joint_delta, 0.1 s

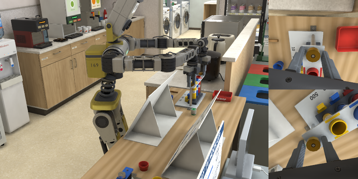R joints 90 4 -90 67 -90 90 -76, 499 22 162, 0 0 -100, 66 75 0, 37. L joints 83 29 -75 59 -101 96 86, 579 231 161, 0 0 -100, 84 -54 0, 38. Torso joints 468. Base. Camera 334 -1671 804, -10 92 -37, 99 10 -4

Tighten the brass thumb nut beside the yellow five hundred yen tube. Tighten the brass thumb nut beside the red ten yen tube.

R500499499499501501250500 L486496530500477513757500 B500500500
